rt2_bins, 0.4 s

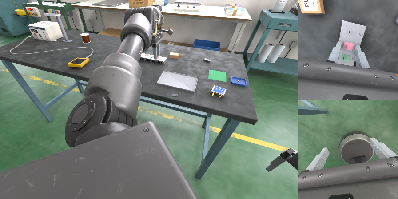R 456 25 820, 0 0 -100, 0 -100 0, 110. L 458 810 837, 7 -8 -99, -73 -68 0, 35. Camera 84 77 1219, 30 68 -67, 92 -40 0

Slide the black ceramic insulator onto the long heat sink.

0 128 128 128 128 128 128 0 128 126 131 128 128 130 164
